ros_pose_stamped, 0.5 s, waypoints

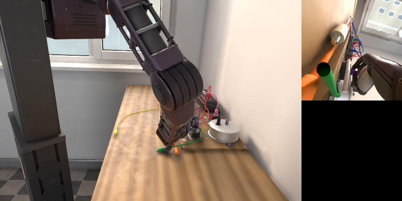R 410 -243 42, 83 -38 -40, 51 82 28, 0, tips 5 35 86, 15 50 92, 5 38 52, -8 36 47, -18 35 43. Base. Camera -185 -641 420, 60 71 -36, 77 -64 3
pose: {position: {x: 0.4103, y: -0.2426, z: 0.0420}, orientation: {x: 0.301, y: 0.782, z: -0.033, w: 0.545}}
gripper: {position: 0.0000}
thumb: {thumb_x: 0.0052, thumb_y: 0.0354, thumb_z: 0.0861}
index: {index_x: 0.0152, index_y: 0.0502, index_z: 0.0923}
middle: {middle_x: 0.0053, middle_y: 0.0385, middle_z: 0.0523}
ring: {ring_x: -0.0082, ring_y: 0.0356, ring_z: 0.0473}
little: {little_x: -0.0183, little_y: 0.0346, little_z: 0.0430}
base: {forward: 0.0000, left: 0.0000, turn_left: 0.000}

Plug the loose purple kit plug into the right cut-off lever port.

pose: {position: {x: 0.4085, y: -0.2430, z: 0.0447}, orientation: {x: 0.291, y: 0.783, z: -0.056, w: 0.546}}
thumb: {thumb_x: 0.0179, thumb_y: 0.0558, thumb_z: 0.0704}
index: {index_x: 0.0223, index_y: 0.0215, index_z: 0.0675}
middle: {middle_x: 0.0054, middle_y: 0.0384, middle_z: 0.0523}
ring: {ring_x: -0.0083, ring_y: 0.0358, ring_z: 0.0473}
little: {little_x: -0.0180, little_y: 0.0347, little_z: 0.0430}
base: {forward: -0.0001, left: 0.0000, turn_left: 0.000}
